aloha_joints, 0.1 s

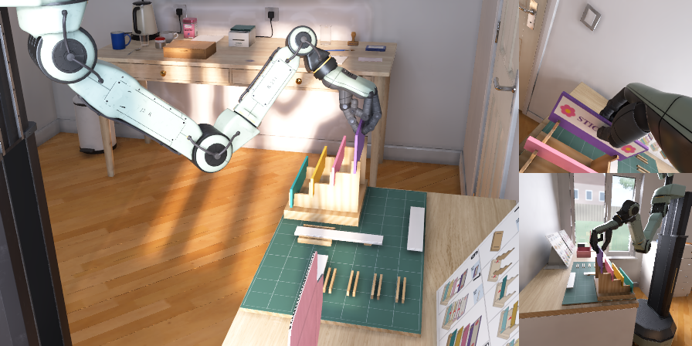R joints -34 42 95 -31 -100 29, 701 303 233, 14 -3 -99, 97 -19 14, 1, tips 19 45 149, 31 64 150, 8 65 150, -13 52 67. Torso joints 621. Base. Camera 594 -1201 793, -9 90 -42, 100 9 -2
[-0.593, 0.734, 1.655, -0.536, -1.745, 0.514, 0.01, 0.019, 0.045, 0.149, 0.031, 0.064, 0.150, 0.008, 0.065, 0.150, -0.013, 0.052, 0.067, 0.621, 0.000, 0.000, 0.000]

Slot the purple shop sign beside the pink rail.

[-0.593, 0.724, 1.656, -0.535, -1.738, 0.518, 0.00, 0.022, 0.059, 0.144, 0.029, 0.057, 0.147, 0.007, 0.060, 0.147, -0.013, 0.052, 0.067, 0.621, 0.000, 0.000, 0.000]
